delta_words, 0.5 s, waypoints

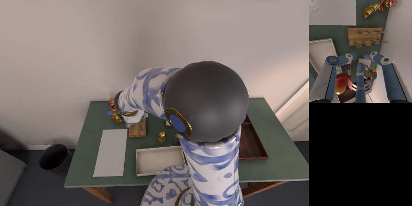R -90 592 412, 0 91 40, 46 -36 81, 23, tips 0 -20 146, 17 9 146, -17 10 146. Base. Head -2 50. Camera 826, 0 76 65, 100 0 0

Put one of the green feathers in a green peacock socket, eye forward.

R right 11 down 95 away 34 ccw 1 tipright 1 open 1t500500500i500500500m500500500 B500500500
